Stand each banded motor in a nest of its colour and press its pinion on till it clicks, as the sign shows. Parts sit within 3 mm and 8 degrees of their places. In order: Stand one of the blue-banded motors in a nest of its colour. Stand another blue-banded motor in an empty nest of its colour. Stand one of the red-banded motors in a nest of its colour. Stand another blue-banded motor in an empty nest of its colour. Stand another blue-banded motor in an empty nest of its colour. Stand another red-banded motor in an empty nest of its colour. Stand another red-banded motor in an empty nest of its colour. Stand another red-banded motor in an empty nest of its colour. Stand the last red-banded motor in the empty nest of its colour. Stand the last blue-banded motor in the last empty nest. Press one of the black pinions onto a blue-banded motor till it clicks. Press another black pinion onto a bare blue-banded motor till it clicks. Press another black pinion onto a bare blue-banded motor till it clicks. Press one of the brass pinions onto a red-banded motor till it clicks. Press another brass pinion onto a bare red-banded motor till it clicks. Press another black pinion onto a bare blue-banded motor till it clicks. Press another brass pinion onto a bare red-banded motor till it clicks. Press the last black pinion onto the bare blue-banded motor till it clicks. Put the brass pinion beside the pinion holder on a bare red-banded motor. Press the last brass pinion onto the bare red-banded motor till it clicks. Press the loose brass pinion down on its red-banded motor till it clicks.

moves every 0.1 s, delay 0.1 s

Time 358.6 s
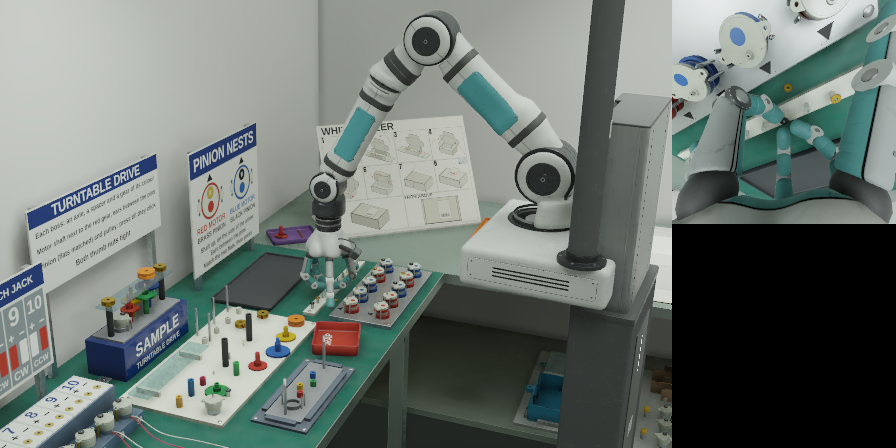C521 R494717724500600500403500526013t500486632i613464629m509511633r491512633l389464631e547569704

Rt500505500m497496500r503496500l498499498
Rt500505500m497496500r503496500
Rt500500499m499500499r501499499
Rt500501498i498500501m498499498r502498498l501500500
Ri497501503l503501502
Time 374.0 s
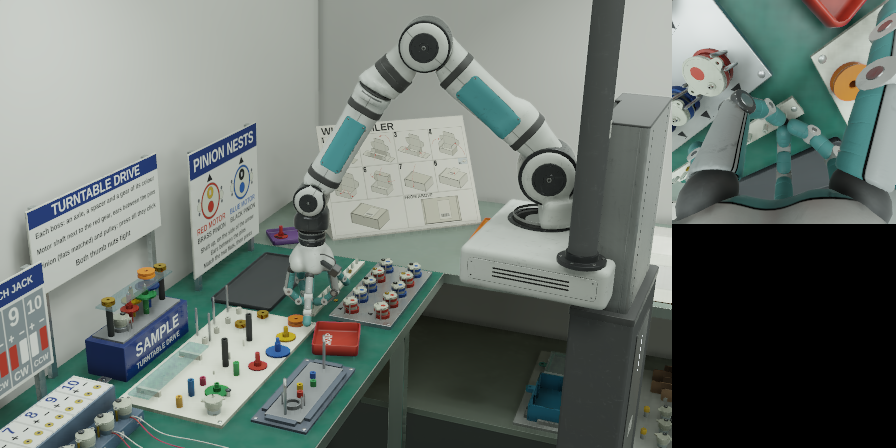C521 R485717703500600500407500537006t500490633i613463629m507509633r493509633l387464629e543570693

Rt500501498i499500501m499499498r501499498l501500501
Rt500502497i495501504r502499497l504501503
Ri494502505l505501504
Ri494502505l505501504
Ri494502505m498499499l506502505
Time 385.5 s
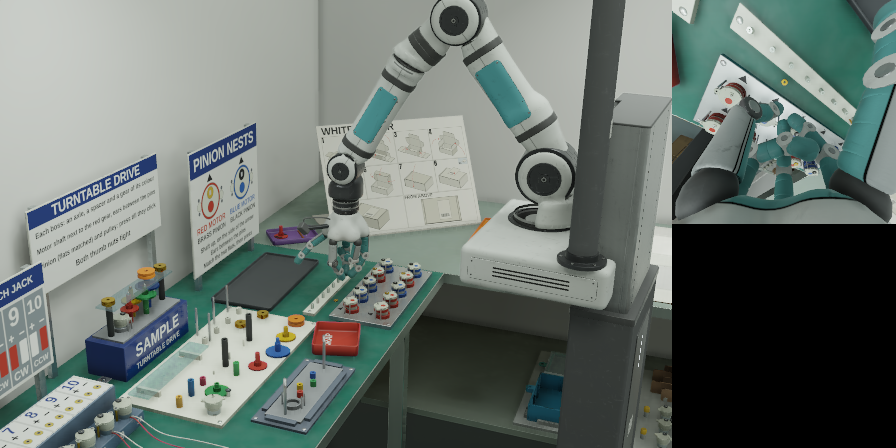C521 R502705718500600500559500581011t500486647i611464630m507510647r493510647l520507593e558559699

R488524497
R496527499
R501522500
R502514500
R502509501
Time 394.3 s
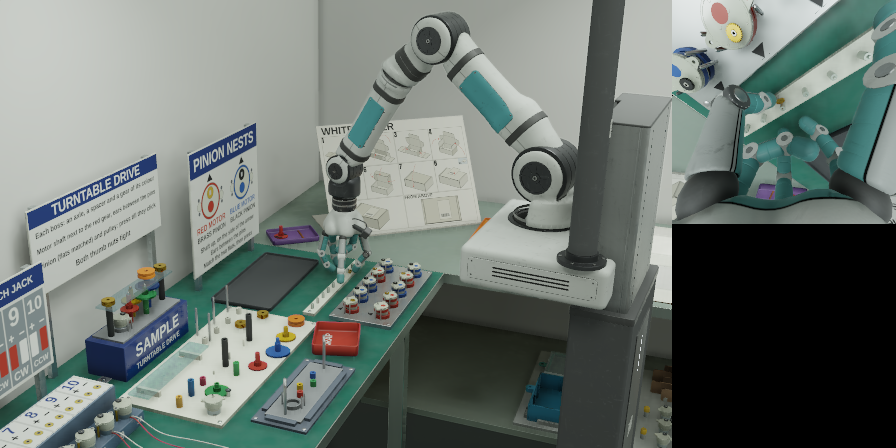C521 R503716756500600500407500538041t500471647i611464630m517523646r483523647l520507593e553572720

R498499496
R497498496
R497498495
R498499495
R498500496
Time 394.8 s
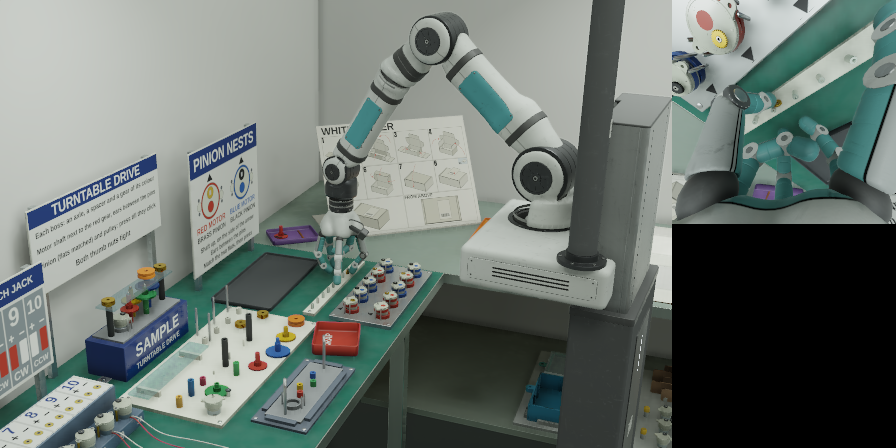C521 R501716753500600500407500538041t500471647i611464630m517523646r483523647l520507593e552572719

R497500496
R497499497
R497499498
R496499500
R496499500
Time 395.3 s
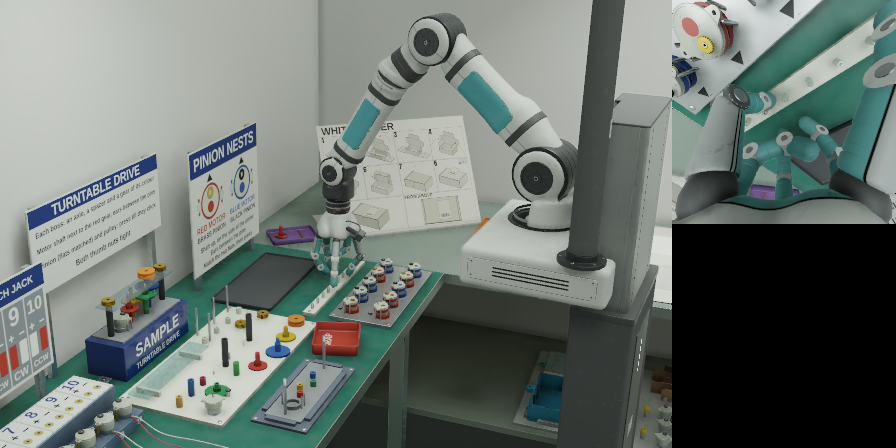C521 R499716752500600500407500538041t500471647i611464630m517523646r483523647l520507593e551572718

R498497500
R500495500
R501491500
R501486501
R501478506
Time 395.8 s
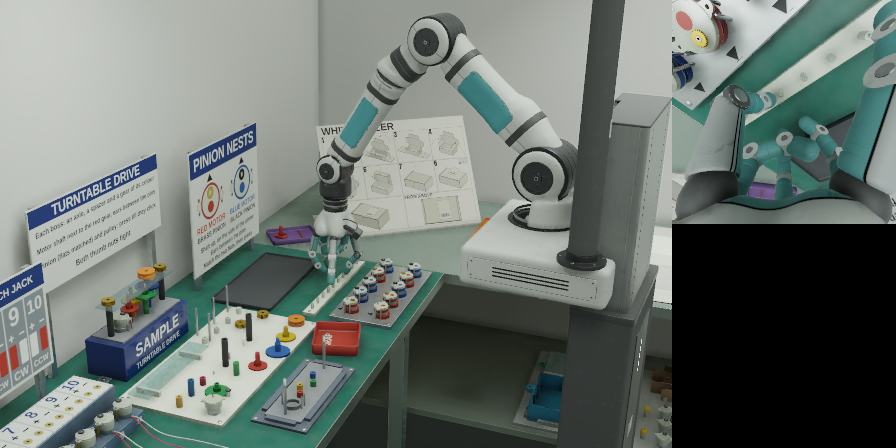C521 R498713752500600500407500538041t500471647i611464630m517523646r483523647l520507593e552571717

R500473513
R500479520
R500488523
R500495519
R500498513
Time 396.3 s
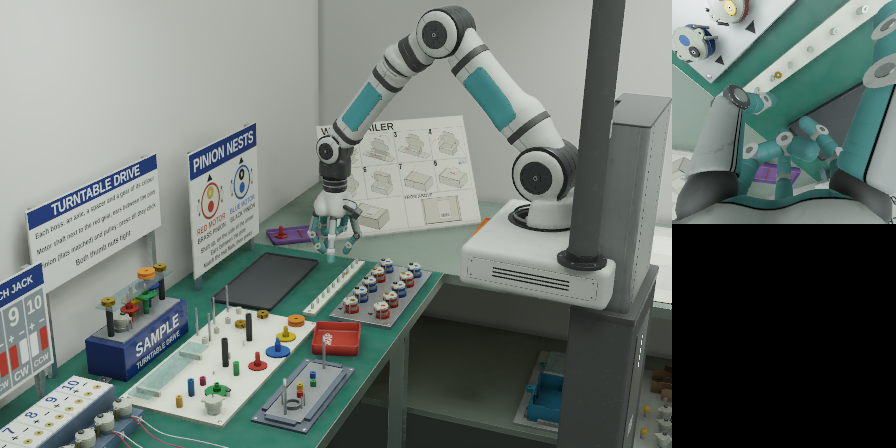C521 R498704760500600500407500538041t500471647i611464630m517523646r483523647l520507593e556569719

R501499506
hold
hold
Rt500489499i502499499m508511498r492511498l489496526
R501500500t500490494m506509494r494508494l438480559
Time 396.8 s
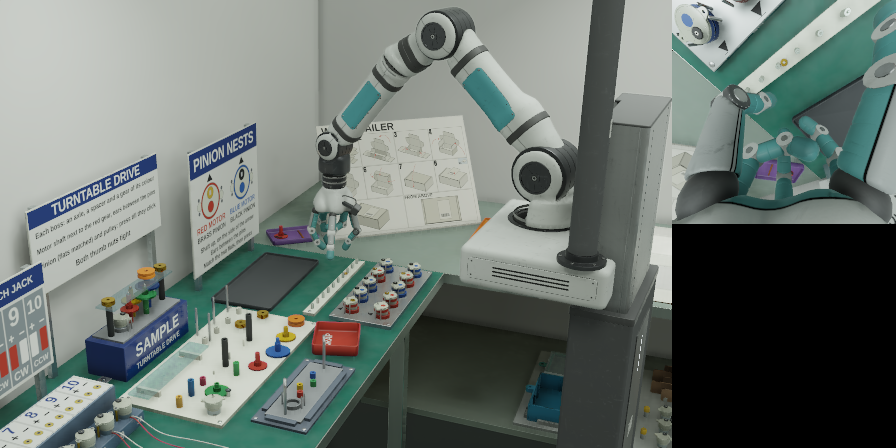C521 R497704763500600500407500538045t500469647i611464629m518524646r482524646l519506597e556569719

Rt500496490m503504490r497504490l376460538
R501500500t500504487m498497488r502497488l378460509
Rt500509492m495493492r505494492
R501500500t500508496m494492496r506492496
R501502500t500506499m494491499r506492499
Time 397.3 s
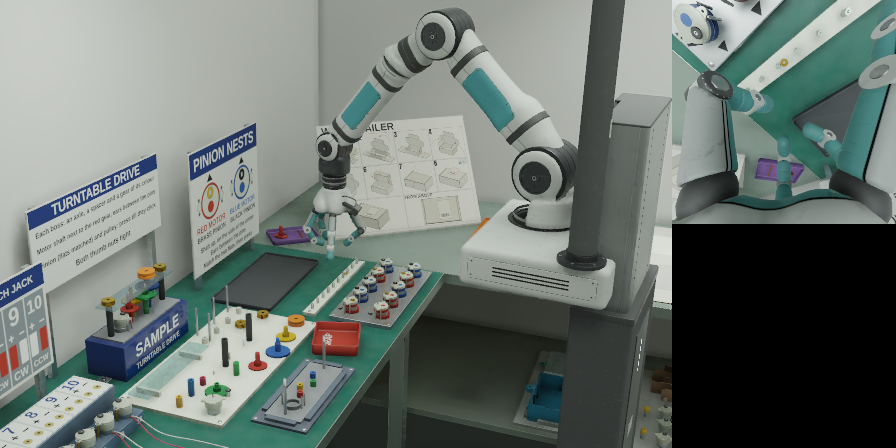C521 R497704763500600500407500538042t500471633i613463629m517523633r483524633l390464632e556570720

R501503500m494491499r506491499
R501504500t500502499m497496499r503495499
R500505500t500504500m497496500r503495500
R500506500t500506500m497496500r503496500
R501506500
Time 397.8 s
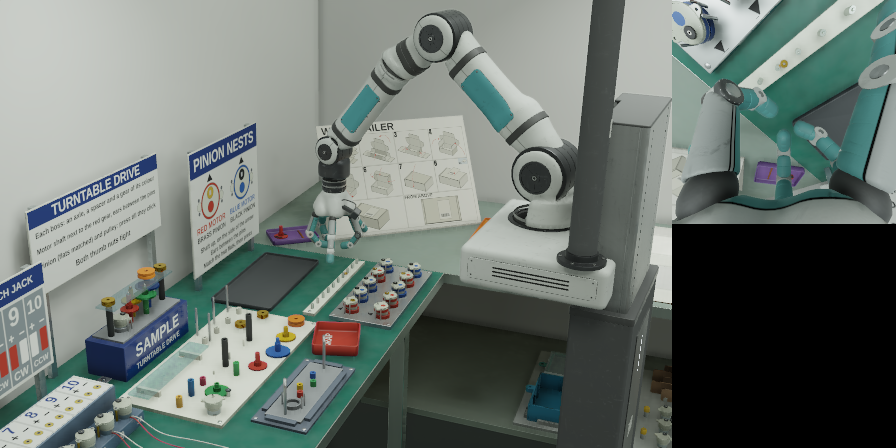C521 R497707763500600500407500538024t500477633i613463629m511515633r489515633l388463629e554571720

R501505500t500505500m498498500
R501503500t500505500
R501501499t500502498i499500501m498498498r502498498l501500501
Rt500501500i500500501m499500500r501500500l499500500
Rt500501500m500500501r500501500
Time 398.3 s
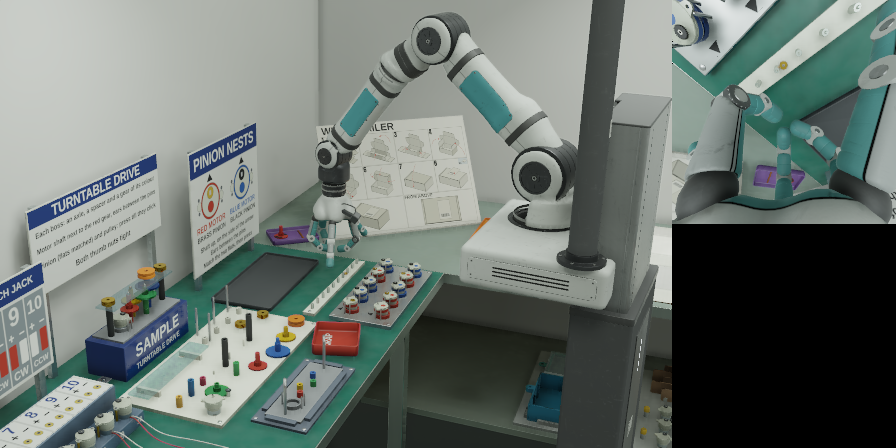C521 R497709763500600500407500538015t500483632i613463629m509512632r492512632l387463629e554572721

Rm501501501r499501501
hold
Ri502500498
R502499500
R504499495
R508499489i503499497
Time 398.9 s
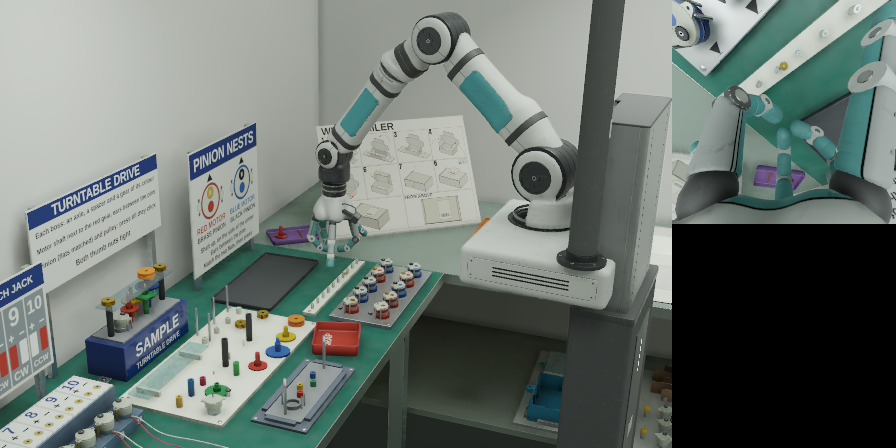C521 R498709762500600500407500538016t500484632i611464631m509513633r491513633l388464630e554572721

R513500480
R517503474
R515511478i502499498
R509519487
R504522494i501499499
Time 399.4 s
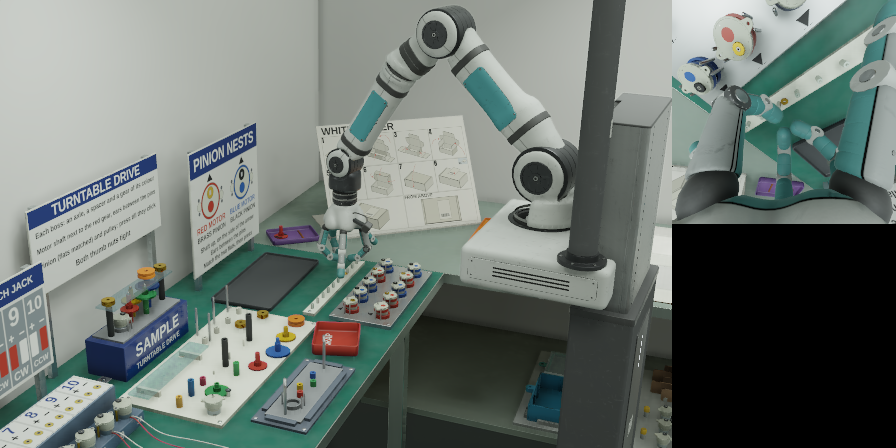C521 R504714752500600501407500538016t500484632i613464629m509513633r491513633l388464630e554569717

R502518498
R501512500
R501507500
hold
hold
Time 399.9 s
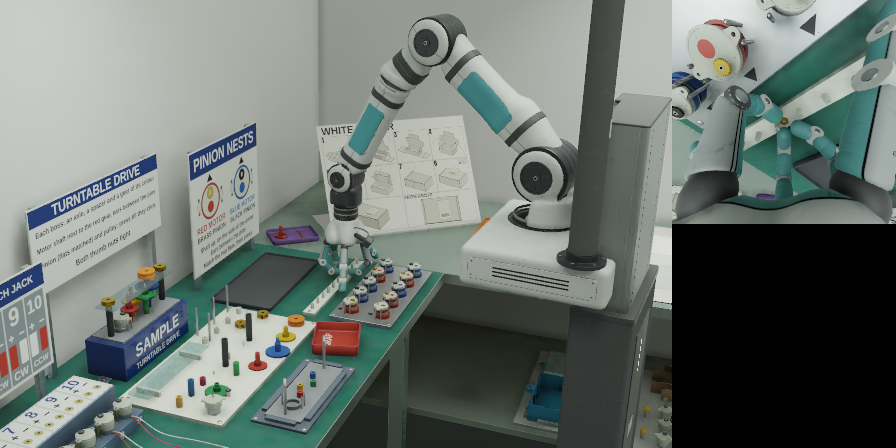C521 R504720751500600500407500538016t500484632i613463629m509513633r491513633l388464630e552573719

Rt500501500m499499500r501499500
Rt500505500m497496500r503496500
hold
Rt500505500m497496500r503496500
Rt500505500m497496500r503496500
Rt500505500m497496500r503496500
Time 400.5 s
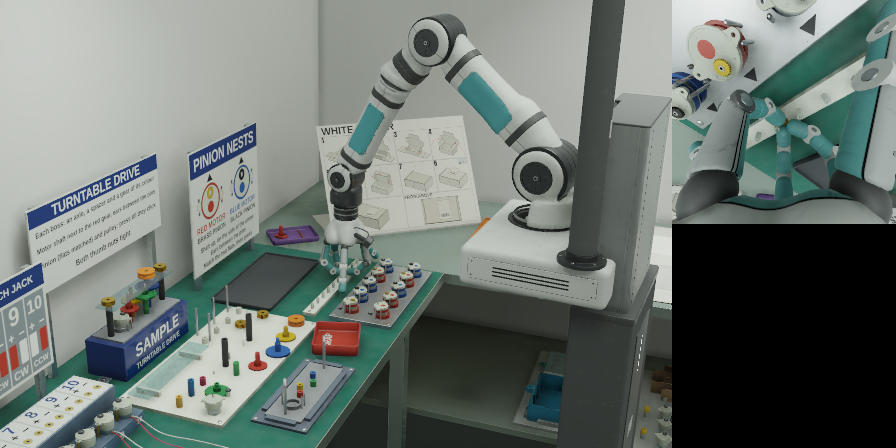C521 R504720751500600500407500538006t500490633i613463629m507509633r493509633l388464630e552573719

Rt500501499m499499499r501499499
Rt500502497i498501502m498498497r502498497l501500501
Ri496502504l503501502
Rt500502498i495502504m498499498l504501503
Ri496501504r502499498l503501503
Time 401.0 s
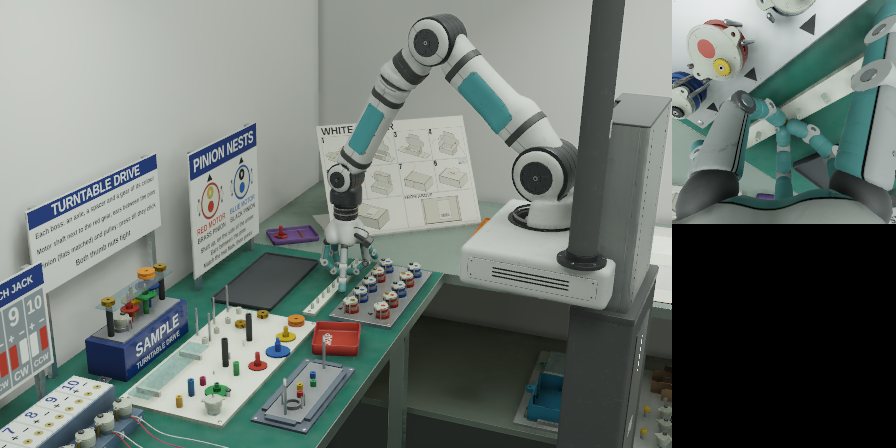C521 R504720751500600500407500538006t500490632i610465632m507508633r493508633l391465633e552573719

Ri497501502l506502505
Ri495501503
Ri496501503l503501502
R501499500i496501503l501500501
R500498499l501500501
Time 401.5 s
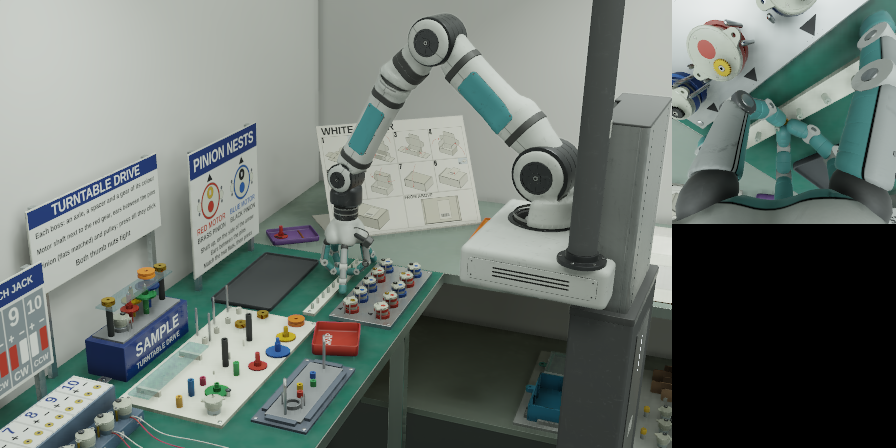C521 R504720751500600500407500538006t500490632i604466636m507509633r493509633l396466637e552573719

R500495499
R500492499l498500499
R500490500
R501489500
R501492500
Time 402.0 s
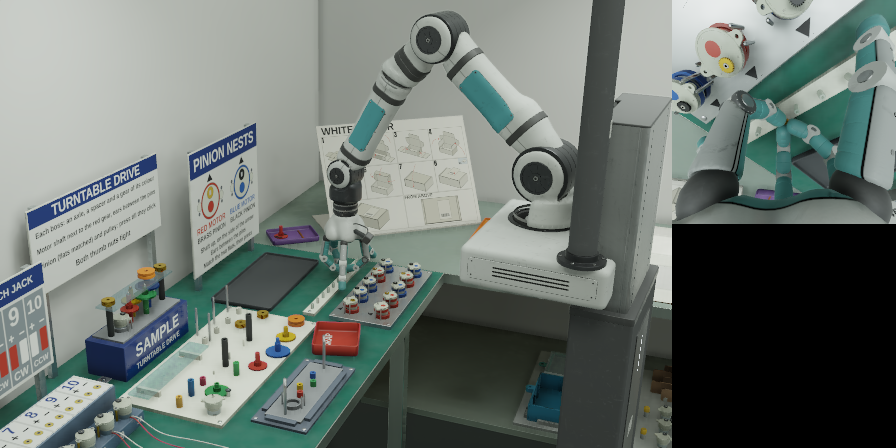C521 R504716751500600500407500538006t500490632i602467638m507509633r493509633l395466637e553570718

hold
hold
hold
hold
R501493500
R501486499500499500500
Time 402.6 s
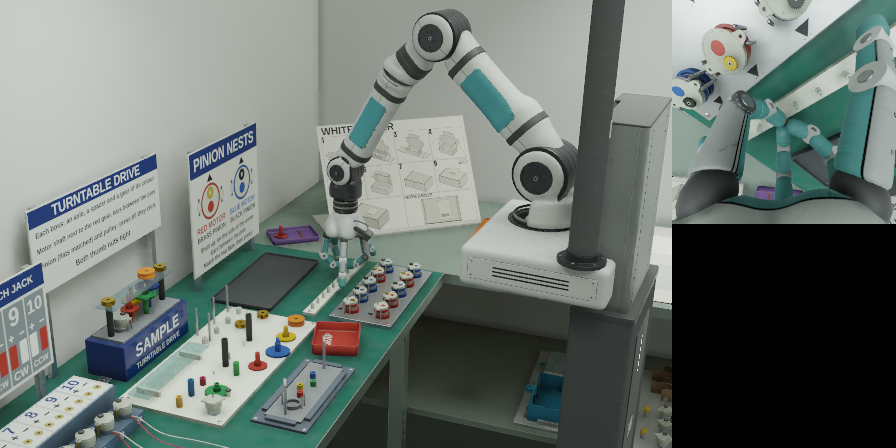C521 R504715751500600500407500538006t500490632i602467638m507509633r493509633l395466637e554569717

R503479492500497500500
R506477483500495500500
R511484468500493500500
R514493455499491500500
R516499448499489500500
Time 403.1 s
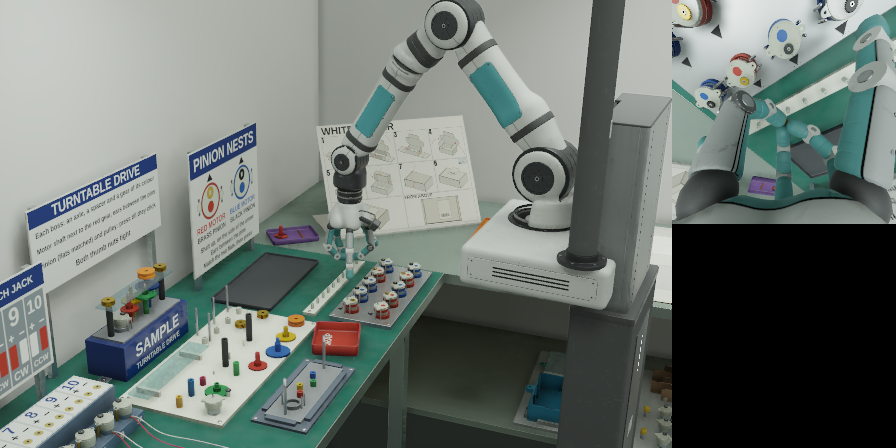C521 R508706738500600500404500528006t500490632i602467638m507509633r493509633l395466637e560561708

R516500446500489500500
R517499446500490500500
R517499447499490500500
R517499448499489500500
R516500450499489500500
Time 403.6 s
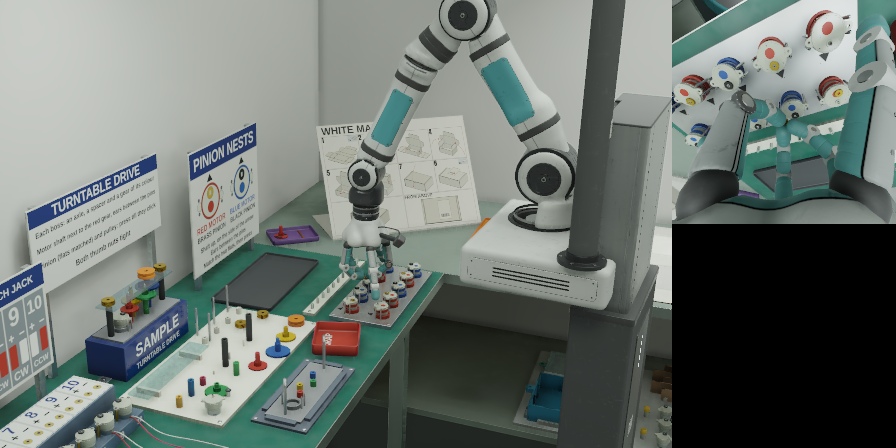C521 R517707710500600501400500508006t500490632i602467638m507509633r493509633l395466637e565555695

R514501456499490500500
R512504464499491500500
R507509478499493500500l498499498
R504513491499496500500
R502511498
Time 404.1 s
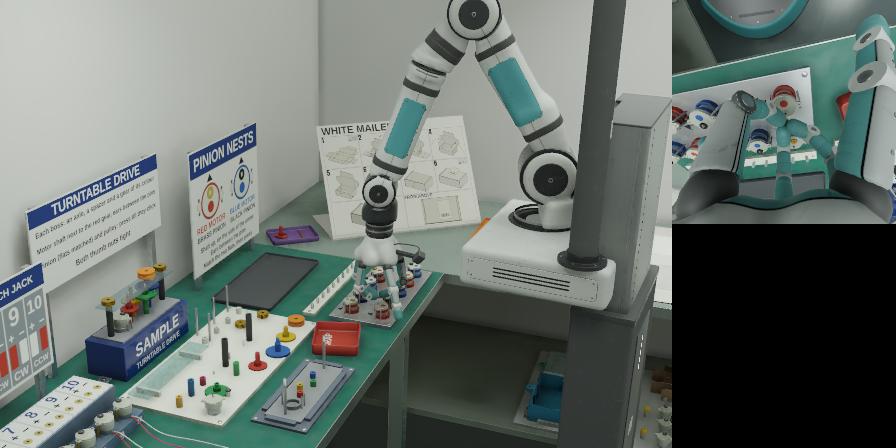C521 R522710694500600500400500494006t500490632i602467638m507509633r493509633l396466637e563555688

R501507500500499500500
R500502501500493501500
R501501501500486500500
R501501501500483500500
R501500500500483500500
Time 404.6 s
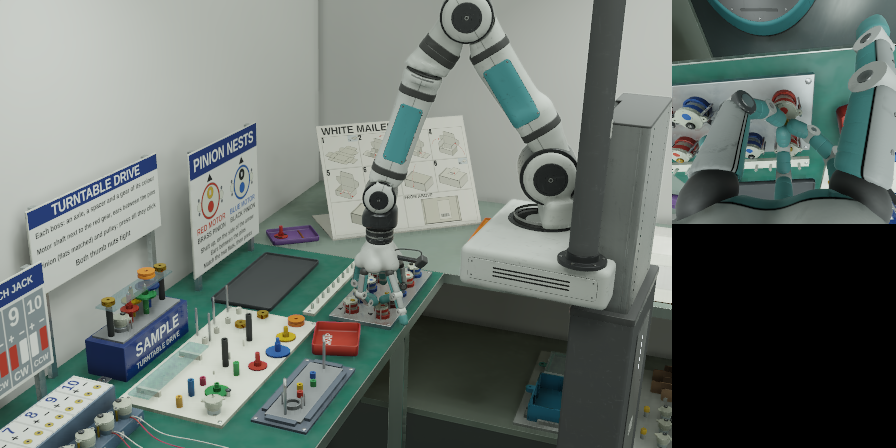C521 R522712694500600500403500477006t500490632i602467638m507509632r493508632l397467638e562556688

R501500500500483500500
R501501501500483500500
R501501501501483500500
R501500501501482501500
R501500500501482501500
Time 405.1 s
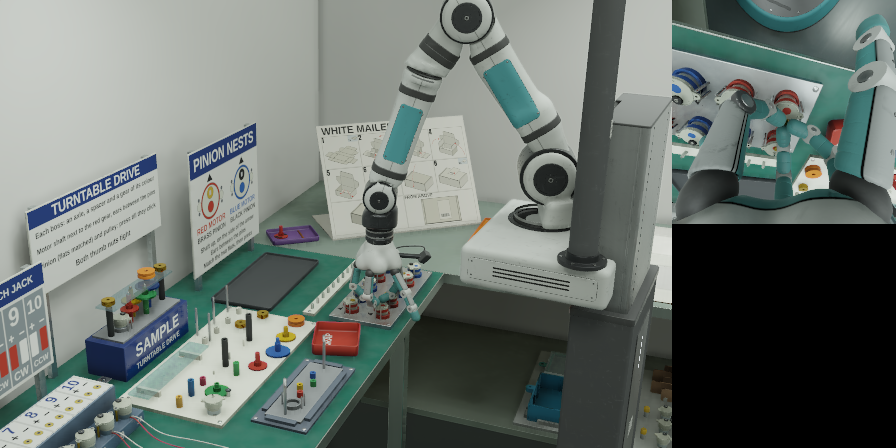C521 R522712694499600501414500448006t500490632i602467638m507509632r493508632l397467638e562556688

R501500501500483500500
R501500501499483499500
R501501501499483499500
R501501500500482500500
R501500500500482500500
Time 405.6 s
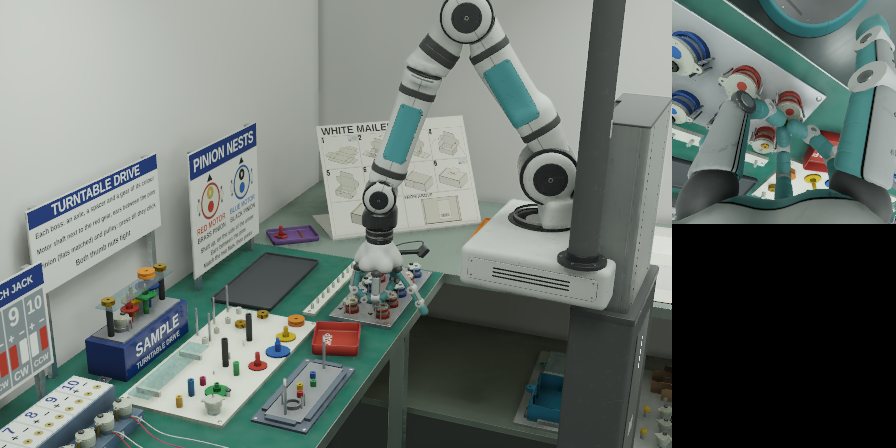C521 R522712694500600500435500424006t500490632i602467638m507509632r493508632l397467638e562556688

R501500501500483500500
R500500501500483500500
R501500501500483500500
R501501500500483500500
R501500500500483500500
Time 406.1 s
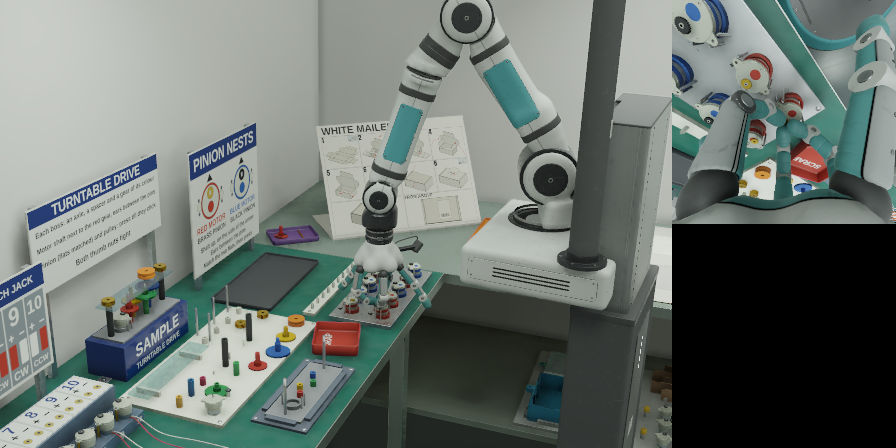C521 R522712694500600500461500408006t500490632i602467638m507509632r493508632l397467638e562556688

R500500501500482500500
R500501501500482500500
R501500500500484500500
R501500500500490500500
hold
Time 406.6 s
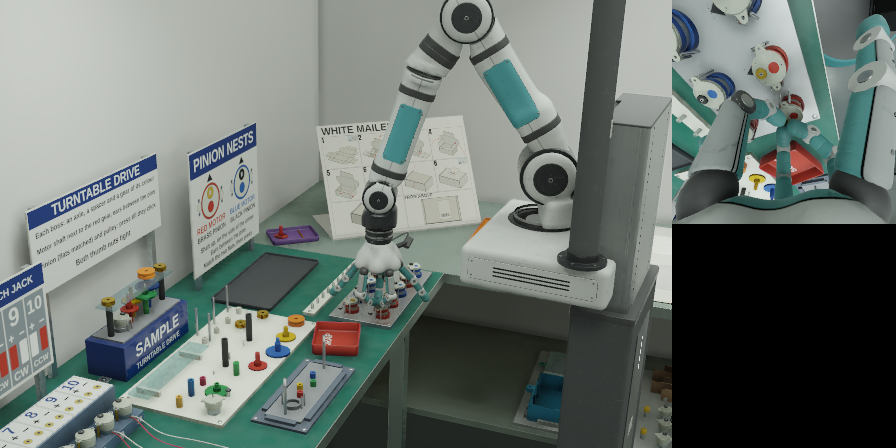C521 R521712694500600500489500401006t500490632i602467638m507509632r493508632l397467638e561556688

hold
R501500501500493500500
R501500501500486500500
R501500501500483500500
R501500500500483500500
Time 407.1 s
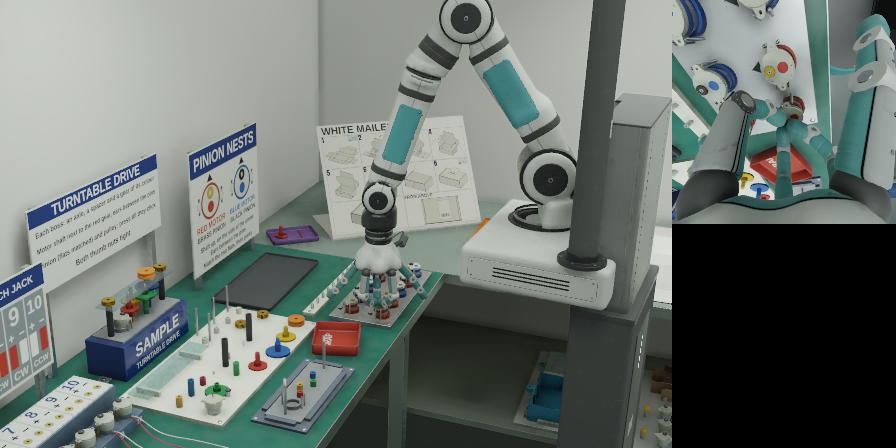C521 R521712694500600500506500400006t500490632i602467638m507509632r493508632l397467638e561556688

R501500500500483500500
R501500500500483500500
R501499501500483500500
R501499500500483500500
R501500500499483500500
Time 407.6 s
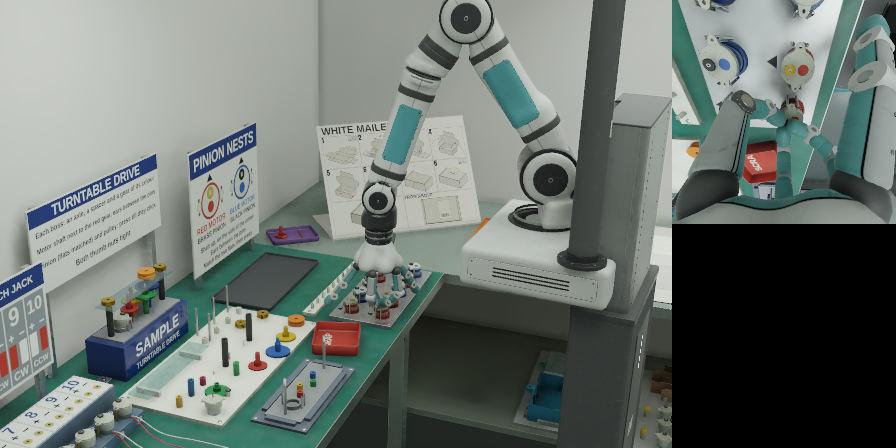C521 R521712694500600501537500407006t500490632i602467638m507509633r493509632l397467638e561556688

R501500500499483500500
R501499501500483500500
R501499501500485500500
R501500500500493501500t500501499
R501500500500501501500
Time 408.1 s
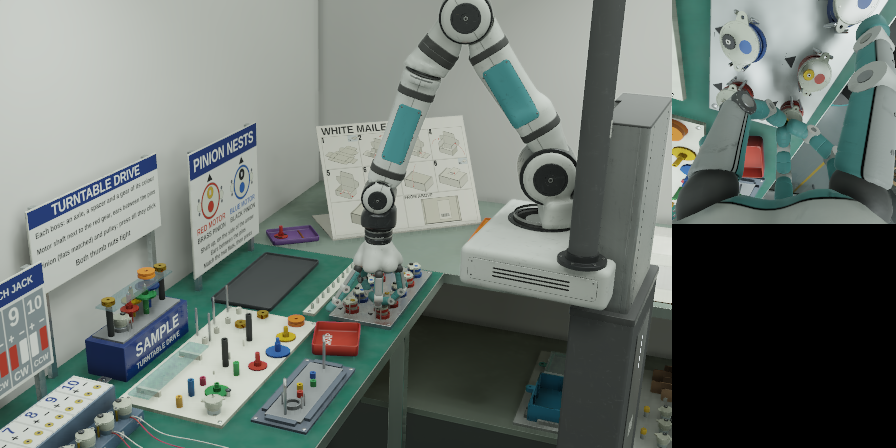C521 R521712694500600500559500419006t500490632i602467638m507509633r493509632l397467638e561556688

R501499500500504500500
hold
hold
R501502501t500502498m498498498r502498498
R501505501t500504497i498501502m497496497r504496497l498499498
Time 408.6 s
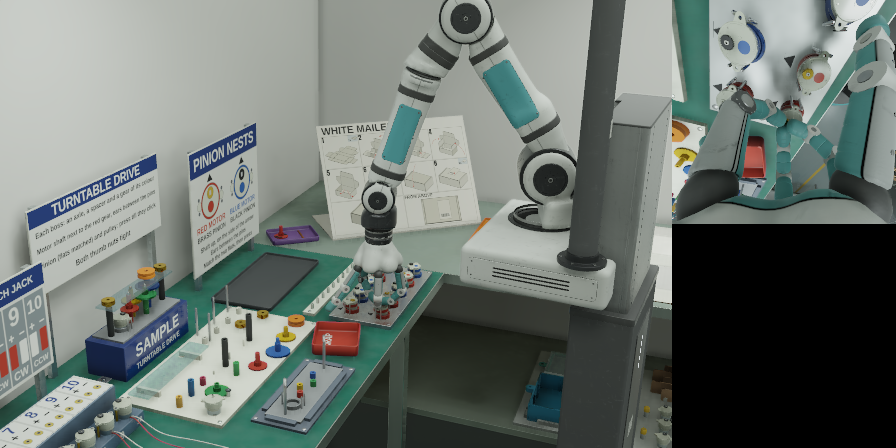C521 R521712694500600500557500418006t500490632i602467638m507509632r493509632l397467638e561556688

R501506500t500506496i495502503m496495496r505495496l500500499
R501507500i494502504l501500501
R501507501
Ri494502503l499500500
R501507500
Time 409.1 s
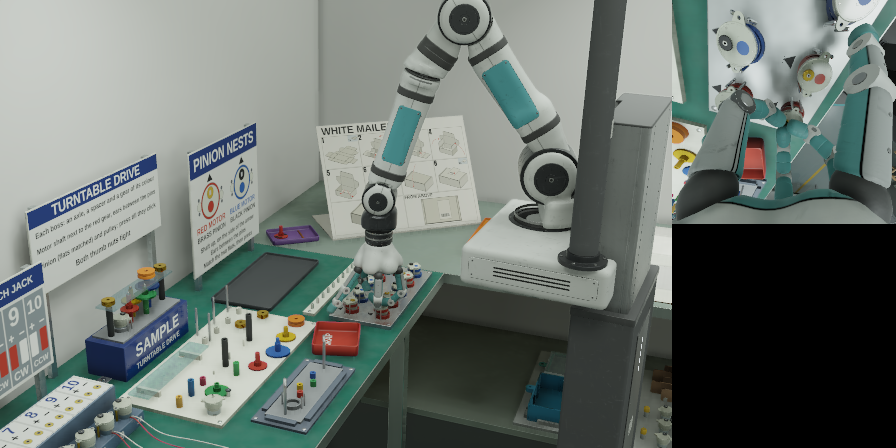C521 R521713694500600500556500417006t500490631i596469642m507509631r493509632l399467640e560556688

hold
Ri496501502l502501501
R501505501t500503498i499500501m498497498r502497498l501500501
R501502501t500500501i501500499m500499500r500499500l499500500
R501500500t500499500m500501500r500501500
R501498500m501501500
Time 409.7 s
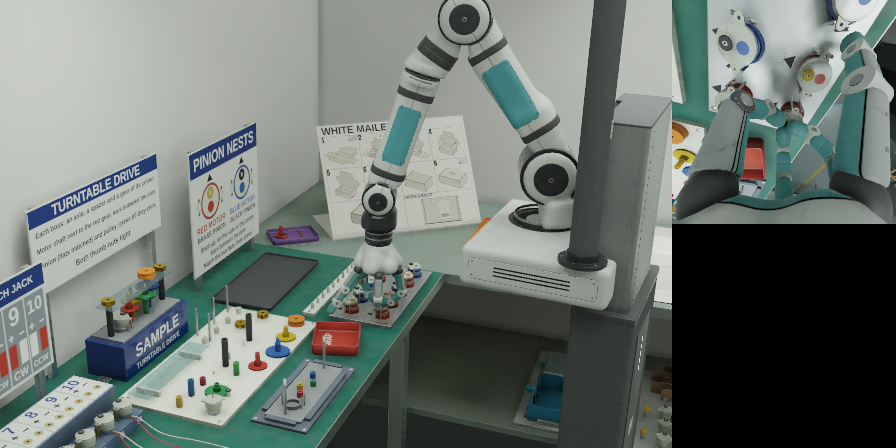C521 R521713694500600500556500417006t500490631i591470644m507509631r493508631l399468640e561556688

R501498501t500498500r499502500
R501497501t500496500i506498497m502503500r498503500l496498497
R501495500t500496501i510497494m501503501r498503501l493497494
R501491500i515495490l494498495
R496488498500503500500i513495491l490497492
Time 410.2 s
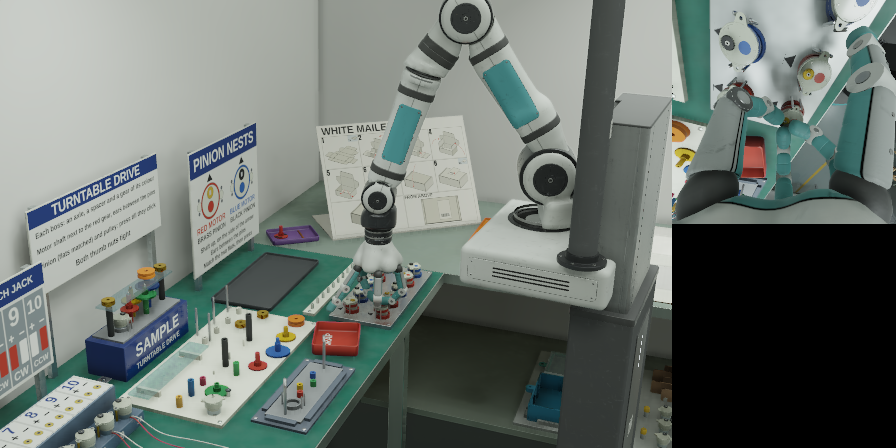C521 R521711693500600500556500417014t500485632i599468639m509512632r491511632l398467638e563555688

R486487494500508500500i510496492l490497491
R476490490500512500500i506498495l491497492
R469495487500514500500l493498494
R468499487500514500500l494498494
R473500490500513501500l496499496
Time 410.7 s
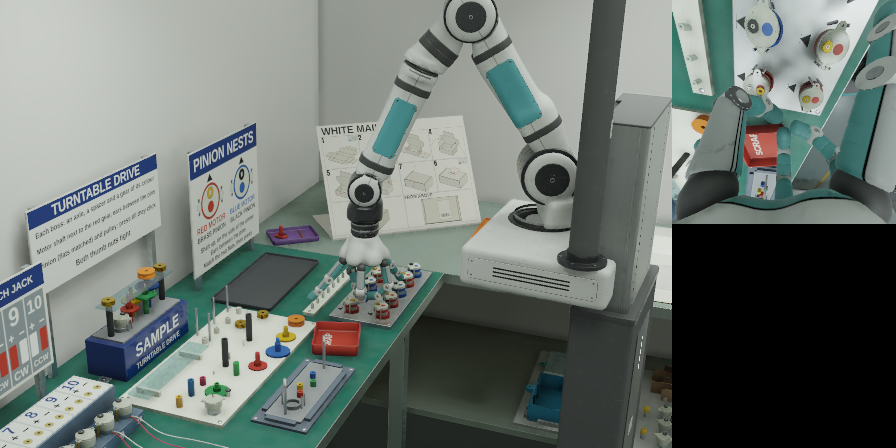C521 R510707689501600500540500409015t500485632i612463630m509512632r491512632l390465632e560557685

R483502494500510501500l497499497
R493505497r500501500l498499498
R499505499
Rl496499496
hold
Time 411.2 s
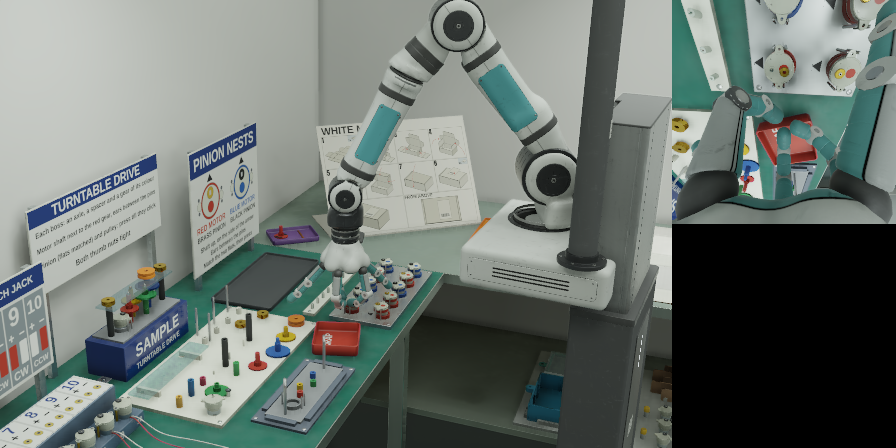C521 R503709686500600500530500405015t500485632i612463629m509512632r491513632l390464632e556559684

Rl497499497
R501500501500501500500l497499497
hold
hold
R502499500
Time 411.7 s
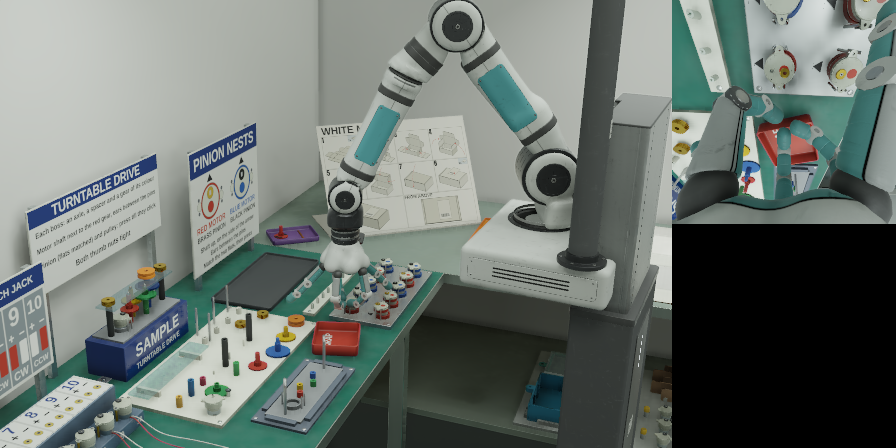C521 R503709686500600500529500404015t500485632i612463629m509512632r491513632l389464631e556559684

hold
hold
hold
R503499506500497500500
R506499514500495500500
R510499524499494500500
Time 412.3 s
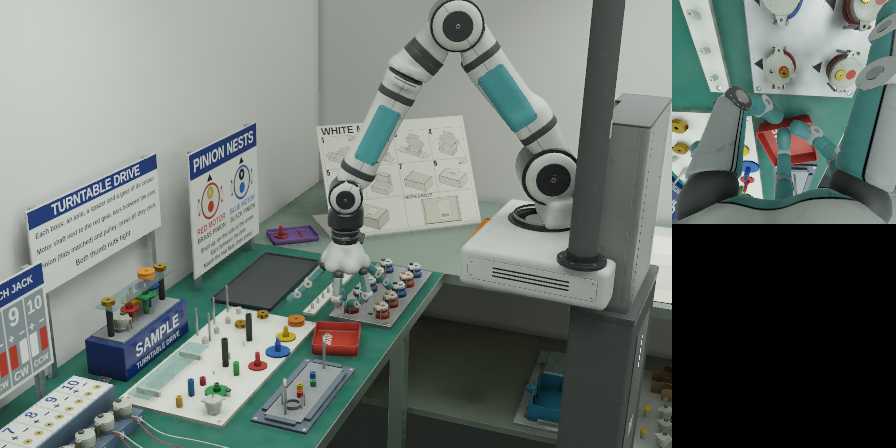C521 R504709688500600501532500405015t500485632i612463629m509512632r491513632l389464631e556559685

R512500529499494500500
R510504524500496500500
R507508515501497500500
R503508507
R502506502
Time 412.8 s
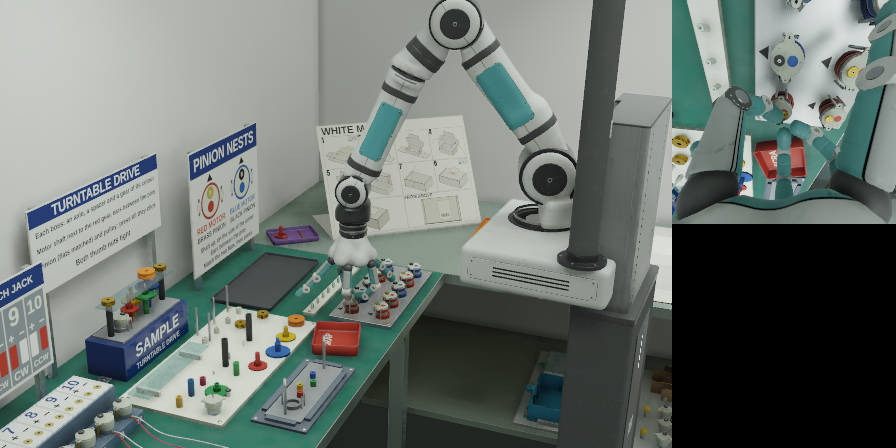C521 R508712699500600500539500408015t500485632i612463629m509512632r491513632l389464631e556560691

hold
hold
hold
R501500500t500503500m498497500r502497500l499499498
Rt500504500m497496500r503496500
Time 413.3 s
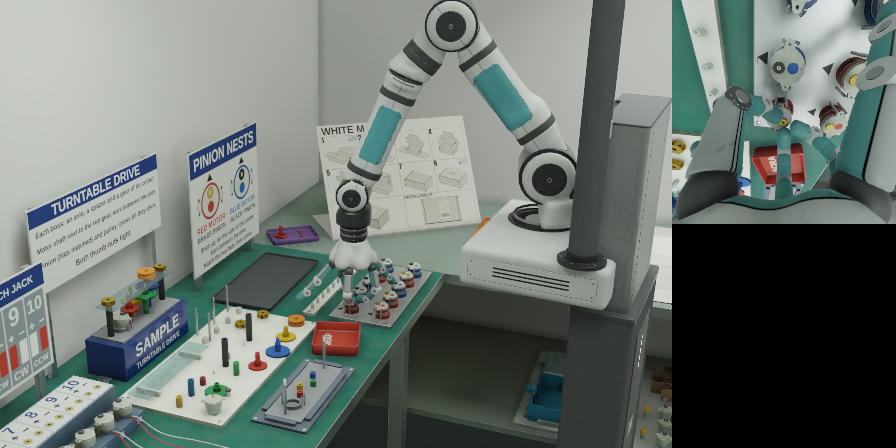C521 R508713699500600500539500408014t500485632i612463629m509512632r491513632l389464631e555560691

Rt500504500
Rt500504500m500500499r503496500
Rt500504500m501501499r503496500
Rt500500499m499498499r500499500
R501500501t500501498i497501503m497497498r500498498l498500498
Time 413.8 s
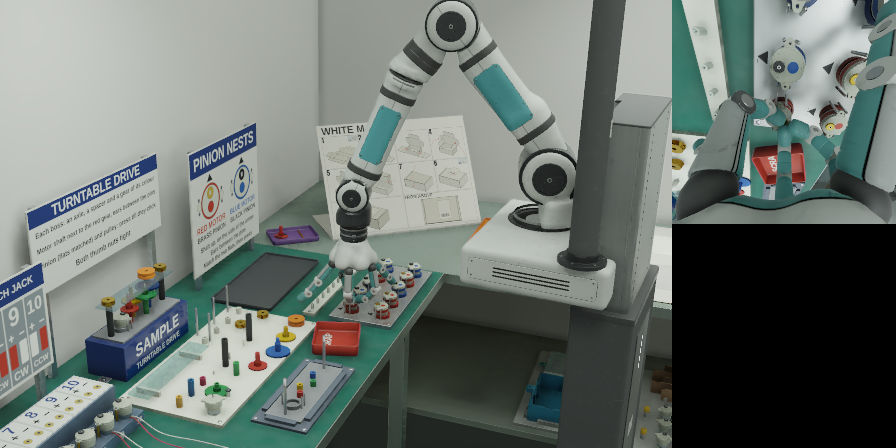C521 R508713699500600500539500408008t500490633i612463629m509511633r494509633l391464633e555560691

Ri494502505l499500500
Rt500502499m497498499r501499499l500501500
Rm498498499
Ri495502504l502501502
Rl504501503
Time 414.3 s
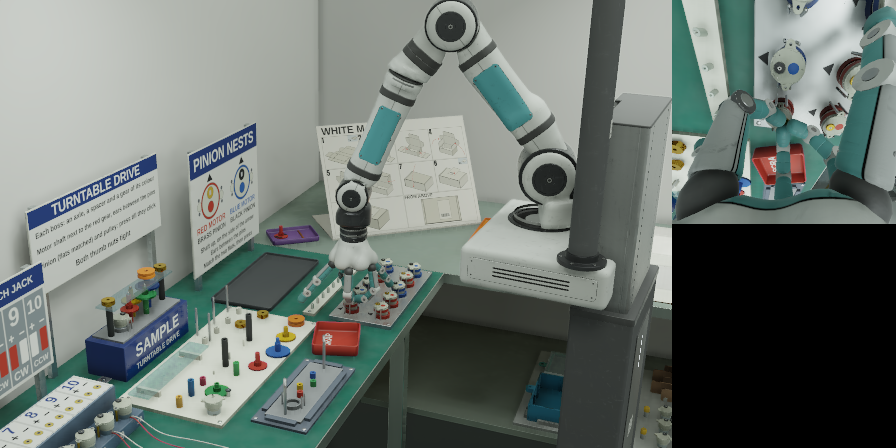C521 R508713699500600500539500408006t500490632i606466635m507509632r493508632l392465634e555560691

hold
R501499500l501500501
R501498500i499500501l502500501
R501496500
R501493500l501500500
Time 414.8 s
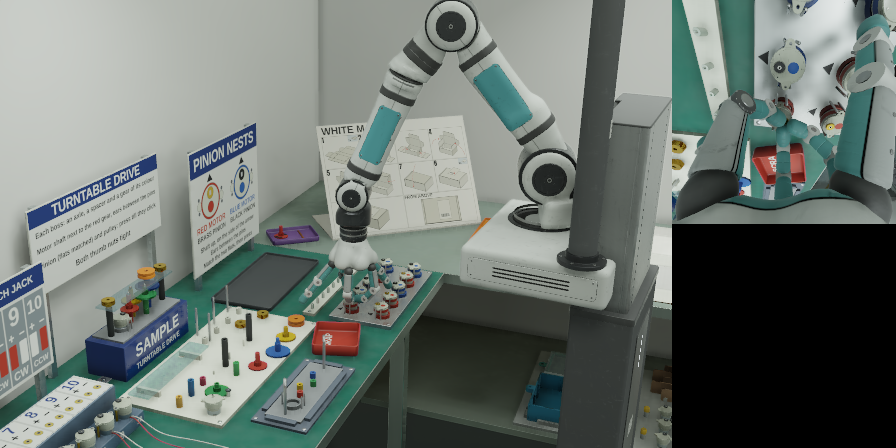C521 R508712699500600500539500408006t500490632i603467638m507509633r493508632l397466637e556560691

R499491501500498501500i500500499l501501501
R496491503500495500500i501500499
R495495504500493500500i500500499
R494502504500492500500i499500500
R496506503500494500500i499500501
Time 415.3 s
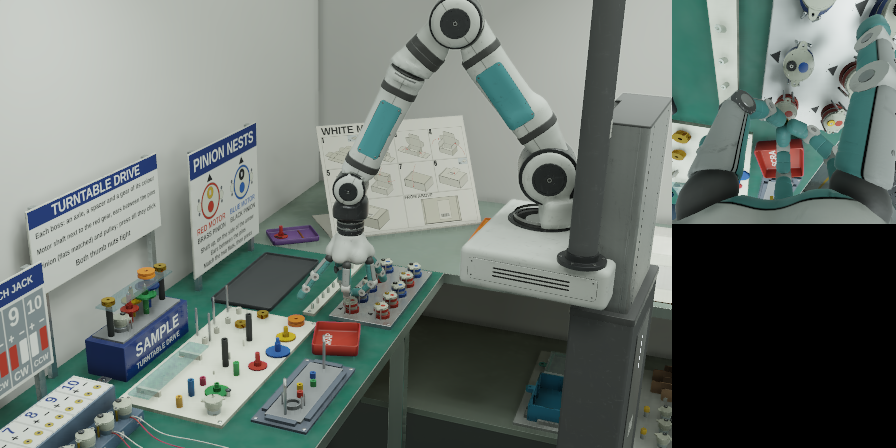C521 R506710700500600500548500412006t500490632i602467638m507509633r493508632l398467638e556559691

R498507502
R500504501500503501500
R501502500500509500500
R502500500500514500500
R502500500500516500500
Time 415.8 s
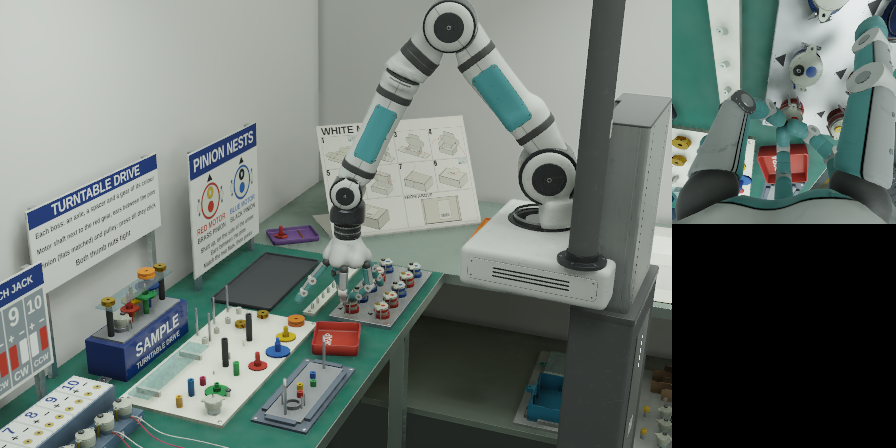C521 R505712700500600500539500408006t500490631i602467638m507509632r493508633l398467638e554561691

R501500501500516500500
R501500501500515499500r502499498
R501499500500515499500
R501499500500515499500
R501499500500515499500
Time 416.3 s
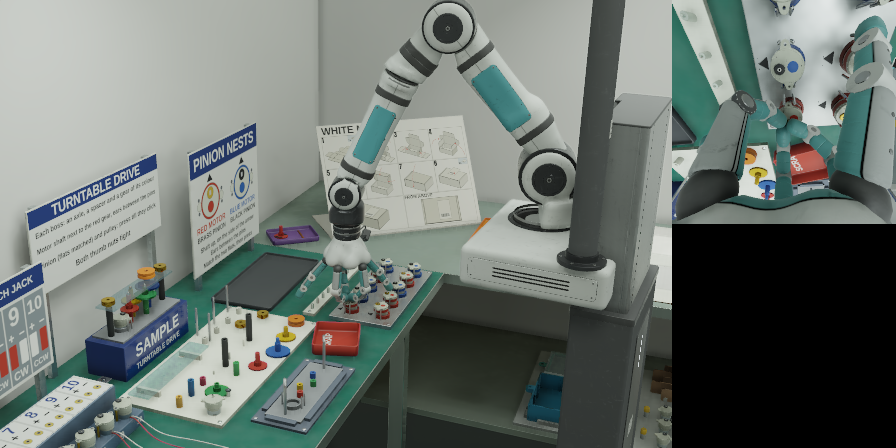C521 R505712700502600500511500401005t500491631i602466638m507509633r493508633l398467638e554561691

R501500501500515499500
R501499501500516500500
R501499500500516500500t500500501r502499499
R501499500500515501500
R501499500500515503500
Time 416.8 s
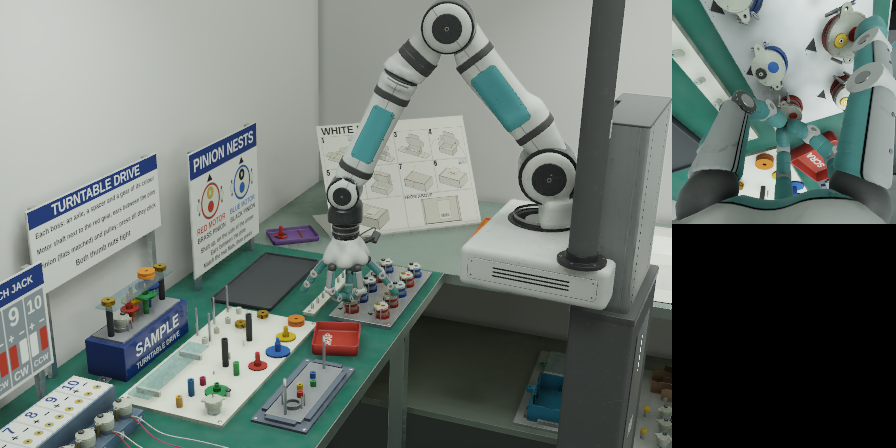C521 R505712700503600500483500401005t500491632i602467638m507509633r493508633l398467638e554561691

R501499501500512503500
hold
Rt500501499
hold
hold
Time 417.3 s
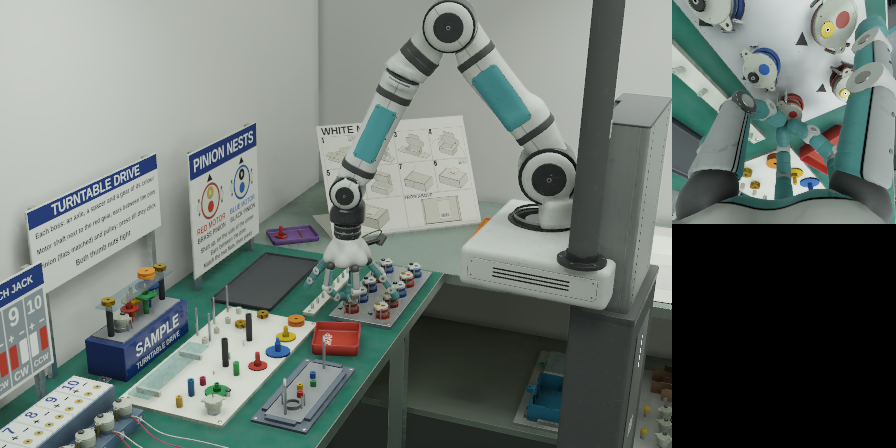C521 R505712700500600500472500404005t500491632i602467638m507509633r493508633l398467638e554561692

R502502500t500502498i499501501m497497497r503497497l501500500
R501504500t500503498i496502502m497496497l503501502
R501506500i495502503l505501503
R502507500t500501501m497497498l505501503
R502507500r502498499l502500501
